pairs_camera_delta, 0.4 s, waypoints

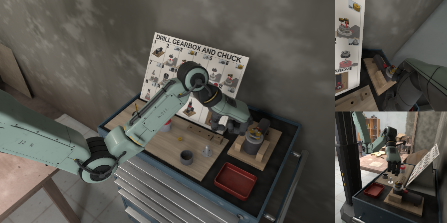R 204 64 801, 6 74 67, 100 0 -10, 17, tips 22 31 129, 23 81 130, 8 53 89, -13 48 79. Base. Camera 711, -5 -74 -67

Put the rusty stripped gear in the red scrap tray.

position x=+41 y=-11 z=-4 rotation rx=+0.5 ry=+15.7 rz=+13.6 grip=-3 thumb thumb_x=+0 thumb_y=+1 thumb_z=+0 index index_x=+0 index_y=-5 index_z=+0 middle middle_x=+0 middle_y=+0 middle_z=+1 ring ring_x=+0 ring_y=+0 ring_z=+1 | base forward=+0 left=+0 turn_left=+0.0
